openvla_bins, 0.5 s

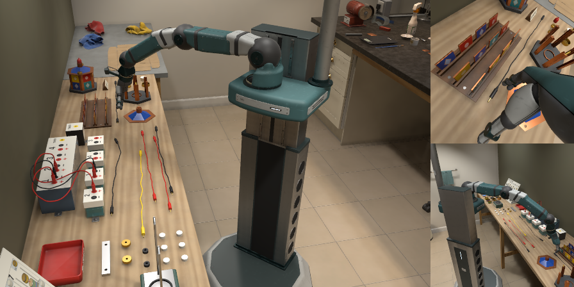R -450 -173 1982, -12 99 3, -23 -6 97, 96, tips 15 -12 123, 21 105 124, 4 106 125. Base. Camera 947, 1 -86 -50

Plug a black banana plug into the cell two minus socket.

122 159 130 125 131 130 255 128 128 128 128 128 128 128 128 128 128 128 128
